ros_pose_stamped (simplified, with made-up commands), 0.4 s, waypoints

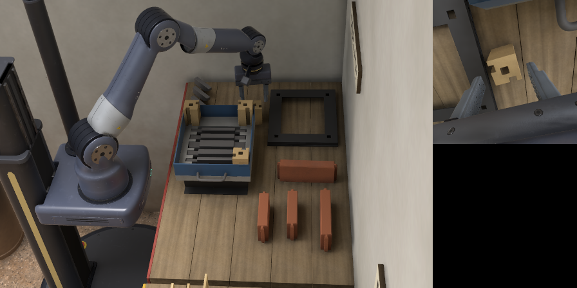R 481 344 98, 0 0 -100, -99 -13 0, 62. Base. Camera 642 -1259 1465, -13 71 -69, 99 11 -8
pose: {position: {x: 0.4814, y: 0.3436, z: 0.0983}, orientation: {x: -0.751, y: 0.661, z: -0.001, w: 0.001}}
gripper: {position: 0.0621}
base: {forward: 0.0000, left: 0.0000, turn_left: 0.000}

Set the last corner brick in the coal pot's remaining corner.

pose: {position: {x: 0.4825, y: 0.3433, z: 0.0631}, orientation: {x: -0.754, y: 0.657, z: -0.005, w: 0.002}}
base: {forward: 0.0000, left: 0.0001, turn_left: 0.000}
